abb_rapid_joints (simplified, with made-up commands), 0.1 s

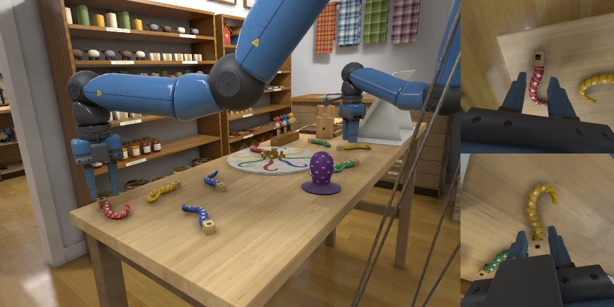R joints 13 3 106 0 -108 109, 438 -295 46, 0 0 -100, -86 52 0, 35. L joints 36 30 66 0 -96 138, 512 530 47, 0 0 -100, -10 -99 0, 35. Torso joints 743. Base. Camera -167 661 285, 79 -56 -25, -59 -81 -5
T_ROB_R: MoveAbsJ [12.6,2.5,105.5,0.0,-108.1,108.7], v10, fine, tool0;
T_ROB_R: g_MoveTo 35.1;
T_ROB_L: MoveAbsJ [35.9,30.2,66.2,-0.3,-96.5,138.0], v10, fine, tool0;
T_ROB_L: g_MoveTo 35.3;
Set_torso [742.7];
Set_base [0.0,0.0,0.0];

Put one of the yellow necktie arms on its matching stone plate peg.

T_ROB_R: MoveAbsJ [12.8,2.2,101.7,0.0,-103.9,107.7], v200, fine, tool0;
T_ROB_L: MoveAbsJ [35.9,30.4,61.8,-0.3,-92.2,137.6], v200, fine, tool0;
